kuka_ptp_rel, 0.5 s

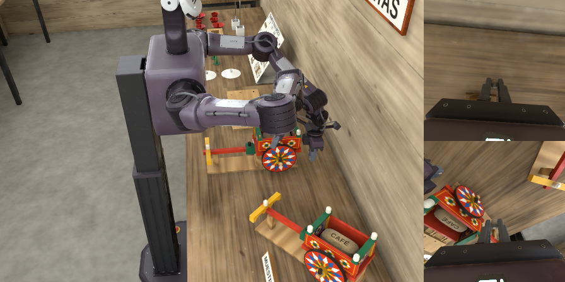R joints 110 37 -109 116 -72 25 18, 375 -98 221, -23 13 -97, -49 -87 0, 15. L joints 89 -1 -125 58 -58 16 -25, 557 16 43, 1 0 -100, 0 -100 0, 15. Torso joints 800. Base. Camera 138 -1238 1153, 1 79 -62, 100 -5 -5

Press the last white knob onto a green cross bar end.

R: GRIP(0.3)
L: PTP_REL {A1 12.44, A2 7.23, A3 6.56, A4 12.67, A5 -8.84, A6 2.84, A7 1.52}
L: GRIP(0.0)
